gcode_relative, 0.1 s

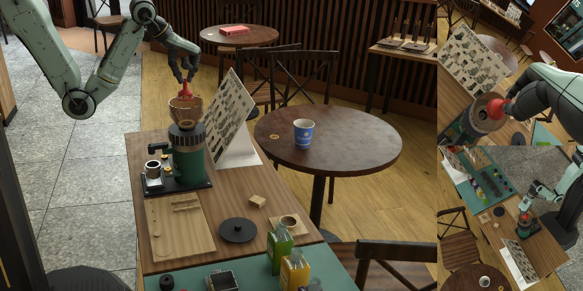R 543 -5 1200, 0 0 -100, 99 17 0, 0, tips 20 43 148, 22 70 150, 8 53 76, -13 51 67. Base. Camera 327 -1311 1680, 21 85 -49, 97 -25 -1

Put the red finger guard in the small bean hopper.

G91 G1 X-0.6 Y1.0 Z-0.7
